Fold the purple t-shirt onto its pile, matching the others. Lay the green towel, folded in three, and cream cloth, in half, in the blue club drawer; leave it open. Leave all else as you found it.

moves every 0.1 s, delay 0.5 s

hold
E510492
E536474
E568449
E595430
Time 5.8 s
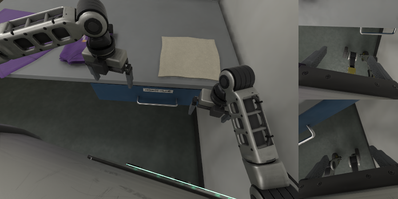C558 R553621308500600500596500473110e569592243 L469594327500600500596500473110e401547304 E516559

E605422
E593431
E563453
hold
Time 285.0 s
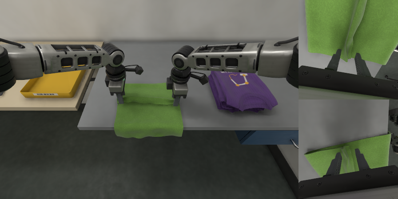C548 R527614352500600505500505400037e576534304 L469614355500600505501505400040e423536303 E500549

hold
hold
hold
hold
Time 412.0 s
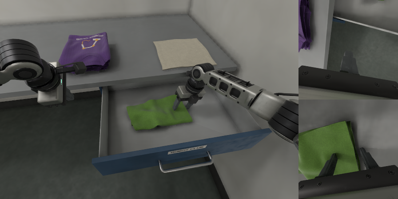C548 R536632356479598501594520527062e581563293 L433587331492592539518539410000e379532268 E500549

hold
hold
hold
R499501500
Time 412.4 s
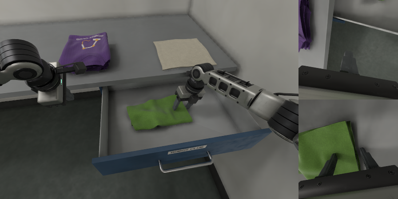C548 R537632355480598501594519527062e581563292 L433587331492592538518539410000e379531268 E500549

R499503500500500499500
R498504500
R498504500500500499500
R498504499500500499500
R498504499500500499500
hold
R498503499500500500500
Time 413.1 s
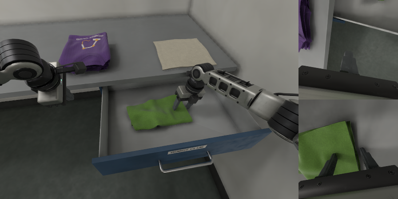C548 R536632356480598501594519527062e580563293 L433587331492592539518539410000e379532268 E500549

hold
hold
R498503499
hold
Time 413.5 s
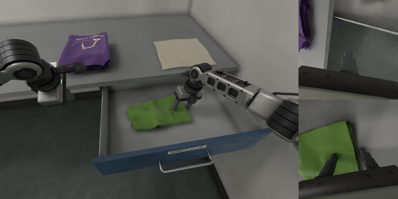C548 R536632356483599501595516527062e580563293 L433587331492592539518539410000e379532268 E500549

hold
R498504499
hold
hold
R498503499
hold
hold
R498503499500500501494
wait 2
R499504499
R499504499499500501495
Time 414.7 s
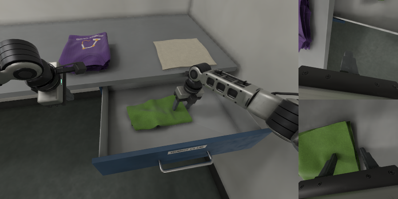C548 R536633356484599502595515527062e580563293 L433587331492592539518539410000e379532268 E500549

hold
hold
hold
R499504500500500500494
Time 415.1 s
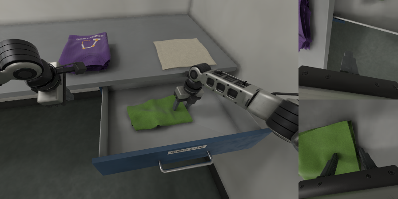C548 R536633356483599502595516527057e580563293 L433587331492592539518539410000e379532268 E500549

hold
R500503500
hold
R500503500500500500495
